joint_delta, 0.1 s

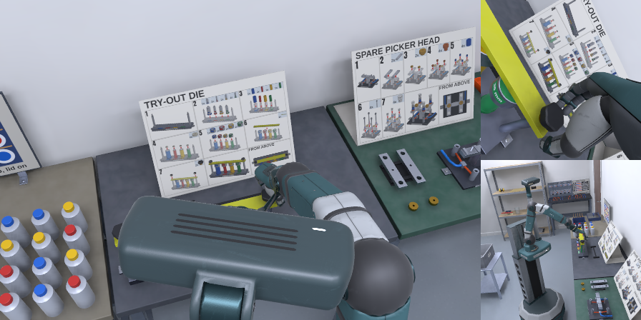R joints -41 9 118 14 -20, 446 338 188, 18 -12 -98, 55 84 0, 48, tips 15 16 124, 21 78 125, 4 79 125. Torso joints 625. Base. Camera -201 78 1166, 56 30 -77, 46 -89 -1

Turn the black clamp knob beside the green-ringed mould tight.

R491497508486447499t500500500i500499500m500500500 B500500500
